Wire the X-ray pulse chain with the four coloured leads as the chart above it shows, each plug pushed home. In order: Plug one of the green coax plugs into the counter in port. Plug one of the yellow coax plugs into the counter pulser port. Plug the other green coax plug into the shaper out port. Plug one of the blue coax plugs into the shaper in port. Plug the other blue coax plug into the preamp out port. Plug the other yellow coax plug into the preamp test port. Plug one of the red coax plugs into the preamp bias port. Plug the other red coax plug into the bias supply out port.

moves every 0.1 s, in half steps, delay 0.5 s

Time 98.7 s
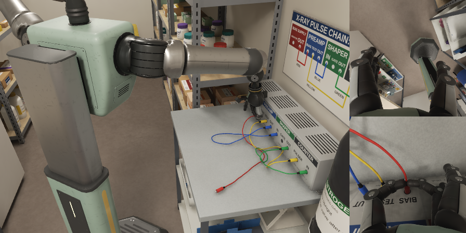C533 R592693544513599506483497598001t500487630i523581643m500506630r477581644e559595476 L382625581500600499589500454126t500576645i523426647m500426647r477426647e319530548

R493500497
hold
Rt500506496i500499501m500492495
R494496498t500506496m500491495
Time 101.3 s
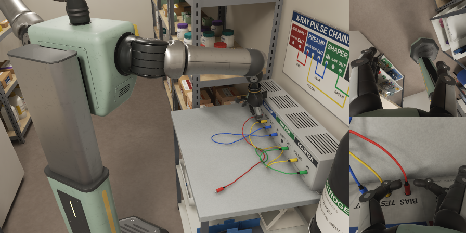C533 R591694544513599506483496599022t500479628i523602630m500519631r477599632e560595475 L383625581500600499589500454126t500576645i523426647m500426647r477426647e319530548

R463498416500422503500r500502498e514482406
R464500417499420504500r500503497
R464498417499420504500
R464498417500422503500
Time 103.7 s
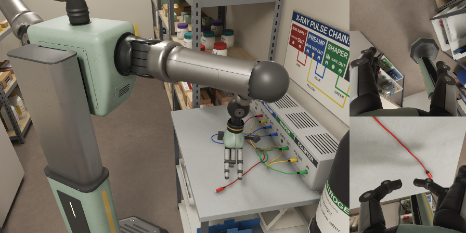C533 R545688453492599493506494400022t500479628i523602630m500519631r477600631e551575397 L383625581500600499589500454126t500576645i523426647m500426647r477426647e320530549

hold
R498498499500500500500
hold
R498502499
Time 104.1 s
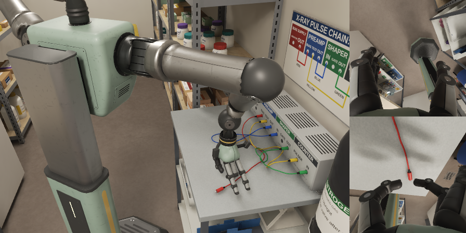C533 R539691440497600491549493413022t500479628i523602630m500519631r477600631e546571390 L383625581500600499589500454126t500576645i523426647m500426647r477426647e320530549

R501520498
R504538495
R505552497500498500500
R504556498501498498500
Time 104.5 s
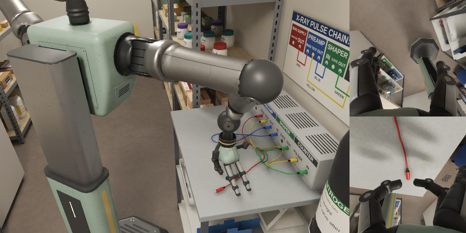C533 R539691439497600490552493415022t500479628i523602630m500519631r477600631e545571389 L383625581500600499589500454126t500576645i523426647m500426647r477426647e320530549

R501546498
R500530497
R498514499
hold
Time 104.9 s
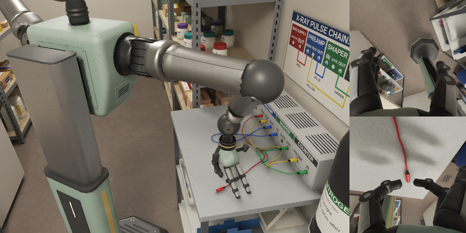C533 R540696438497599490552493415022t500479628i523602630m500519631r477600631e548573392 L383625581500600499589500454126t500576645i523426647m500426647r477426647e320530549

Rt500499501
Rt500499502
hold
R500502497
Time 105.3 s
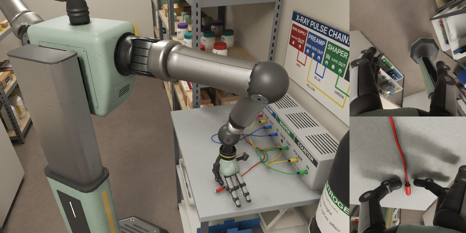C533 R541706438498600491553493415022t500479628i523602630m500519631r477600631e552576398 L383625581500600499589500454126t500576645i523426647m500426647r477426647e320530549

R500504497
Rt500498502
R500504497t500498503
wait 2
R495502493t500497503
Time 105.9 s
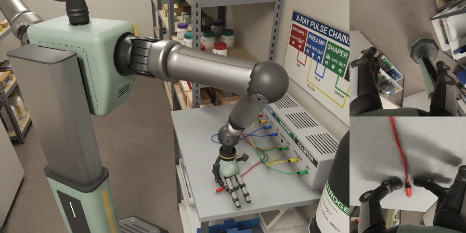C533 R540706438498600491553493415021t500480628i523602630m500519631r477600631e552576398 L383625581500600499589500454126t500576645i523426647m500426647r477426647e320530549

R491498492
R491498492
Rt500497503
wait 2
Rt500503500m500496500r500502498
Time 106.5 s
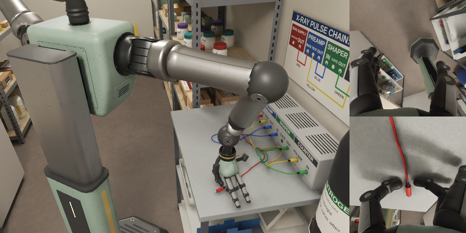C533 R540706438498600491552494415021t500480628i523602630m500519631r477600631e552576398 L383625581500600499589500454126t500576645i523426647m500426647r477426647e320530549

Rt500505500m500495500
Rm500495500
Rt500504500m500495500
Rt500503500m500495500
Rt500503500m500495500
Rt500503500m500495500
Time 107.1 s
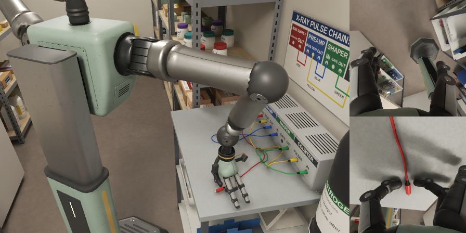C533 R539706438498600491552493415022t500480630i523602630m500519631r477600631e552576397 L383625581500600499589500454126t500576645i523426647m500426647r477426647e320530549

Rt500504500m500495500
Rt500504500m500494500
Rt500500499m500498499
Rt500501498i500498501m500496496r500502498
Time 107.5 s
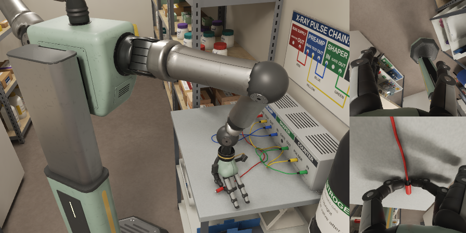C533 R539706438498600491553493415011t500484629i523602630m500512631r477600632e552576397 L383625581500600499589500454126t500576645i523426647m500426647r477426647e320530549

Rt500505497i500494505m500491494r500498501
Rt500506497i500494505m500490495r500495504
Ri500494505r500494505
Ri500494505r500496503
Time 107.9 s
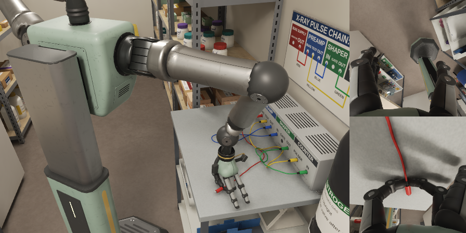C533 R539706438498600491552493415003t500487629i523602630m500508632r477600632e552576397 L383625581500600499589500454126t500576645i523426647m500426647r477426647e320530549

Ri500493505r500497502
Ri500493504
Ri500493504r500498501
Ri500493504r500497502
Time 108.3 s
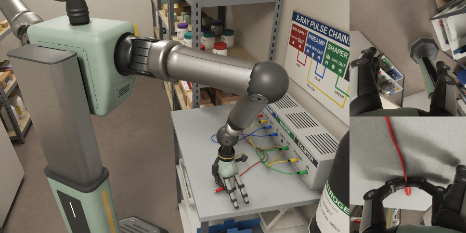C533 R539706438498600491552493415001t500488629i523598633m500507630r477595636e552576398 L383625581500600499589500454126t500576645i523426647m500426647r477426647e320530549

hold
Ri500493504r500496502
Rr500498501
R498492499
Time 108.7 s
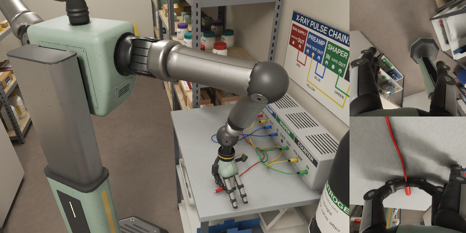C533 R539706437498600490552493415001t500488629i523591638m500506631r477590639e552576398 L383625581500600499589500454126t500576645i523426647m500426647r477426647e320530549

R498478499i500493504r500496502
R500460503502504501500i500493504
R503442513500512500500i500493503
R506444533500530500500i500494503r500496502
R515464564499556502500
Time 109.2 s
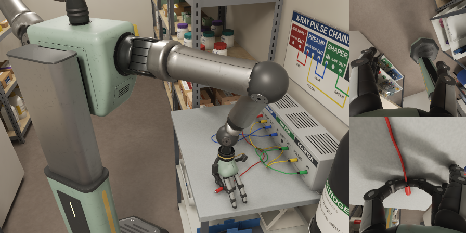C533 R539706437499600490552492415001t500488629i523589639m500506631r477587641e552576397 L383625581500600499589500454126t500576645i523426647m500426647r477426647e320530549

R522478587500574503500
R524482597500580503500
R524484594500580500500
R521484592500578500500r500498501
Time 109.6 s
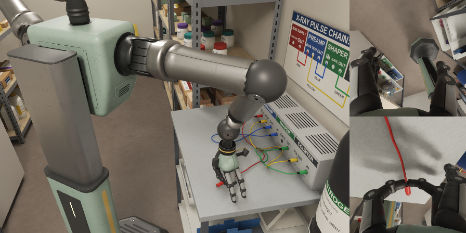C533 R540696440498600491546493412001t500488629i523580644m500506631r477583643e549573393 L383625581500600499589500454126t500576645i523426647m500426647r477426647e320530549

R521484594500580500500
R523486593500580500500
R524490594501580498500
R523494593501580498500
